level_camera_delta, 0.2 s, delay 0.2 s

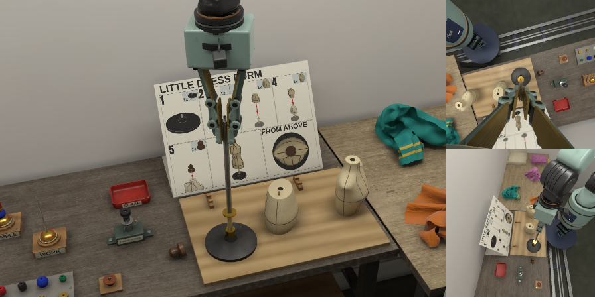R -25 674 990, 1 100 0, -99 0 15, 11. Camera 1009, -3 59 81, 100 4 0

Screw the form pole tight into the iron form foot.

R500500500500576500489
